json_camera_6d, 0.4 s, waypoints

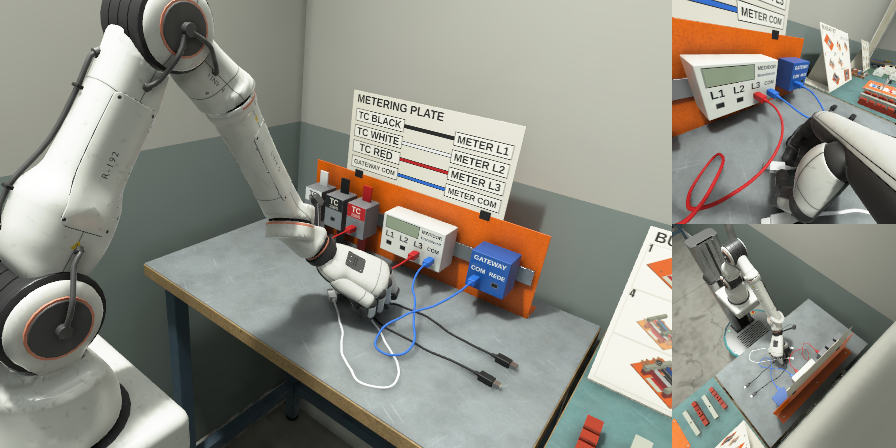R 64 170 1070, 5 66 75, 97 15 -20, 4, tips 25 48 154, 26 83 157, 9 62 105, -14 57 93, -30 56 84. Base. Camera 596, 8 -90 -42
{"arm": {"position": [0.064, 0.170, 1.070], "rotation": [0.244, -0.740, 0.627, 0.968, 0.151, -0.199], "gripper": 0.004, "thumb": [0.025, 0.048, 0.154], "index": [0.026, 0.083, 0.157], "middle": [0.009, 0.062, 0.105], "ring": [-0.014, 0.057, 0.093], "little": [-0.030, 0.056, 0.084]}, "base": [0.000, 0.000, 0.000]}

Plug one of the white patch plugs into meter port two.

{"arm": {"position": [0.065, 0.170, 1.070], "rotation": [0.245, -0.740, 0.626, 0.968, 0.151, -0.199], "gripper": 0.000, "thumb": [0.025, 0.058, 0.151], "index": [0.027, 0.074, 0.153], "middle": [0.009, 0.061, 0.096], "ring": [-0.014, 0.057, 0.086], "little": [-0.029, 0.057, 0.078]}, "base": [0.000, 0.000, 0.000]}
